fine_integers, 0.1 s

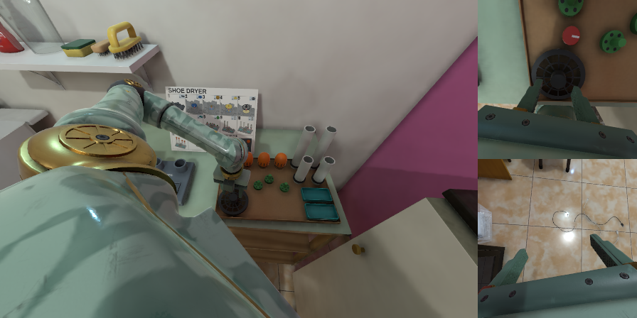R -202 -389 499, -41 -35 -84, -84 49 21, 110. L 291 308 858, -2 0 -100, 56 -83 -1, 51. Base. Head 50 49. Camera 111 59 1389, 43 50 -75, 76 -65 0
-20237,-38942,49910,13454,-21960,1165,11000,29079,30765,85753,-29991,-9254,251,5127,0,0,0,8671,8508

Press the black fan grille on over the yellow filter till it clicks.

-20287,-38920,49914,13455,-21964,1174,11000,29316,30481,85611,-30056,-9192,239,5127,6,-3,-1,8669,8509
